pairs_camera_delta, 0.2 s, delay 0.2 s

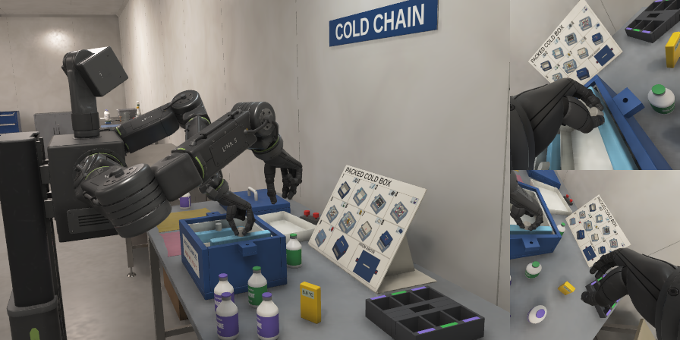R 56 57 1046, 5 98 18, 64 -17 75, 34, tips 13 16 105, 20 63 105, 5 62 105, -9 34 55, -18 33 50. L -38 164 1297, 6 99 16, -93 11 -35, 9, tips 12 -28 104, 20 -46 104, 6 -54 105, -8 -36 47, -18 -35 43. Base. Camera 563, -4 -98 -18

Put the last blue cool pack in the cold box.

R: position x=+0 y=+0 z=+0 grip=+1 thumb thumb_x=+0 thumb_y=-1 thumb_z=-1 index index_x=+0 index_y=+0 index_z=+0 middle middle_x=-1 middle_y=+0 middle_z=+0 ring ring_x=+0 ring_y=+0 ring_z=+0 little little_x=+0 little_y=+0 little_z=+0 | L: position x=-2 y=+0 z=+3 rotation rx=-3.7 ry=+1.7 rz=-0.9 grip=-9 thumb thumb_x=+3 thumb_y=-24 thumb_z=-10 index index_x=-2 index_y=+7 index_z=-3 middle middle_x=-1 middle_y=+15 middle_z=-6 ring ring_x=+0 ring_y=+0 ring_z=+0 little little_x=+0 little_y=+0 little_z=+0 | base forward=+0 left=+0 turn_left=+0.0
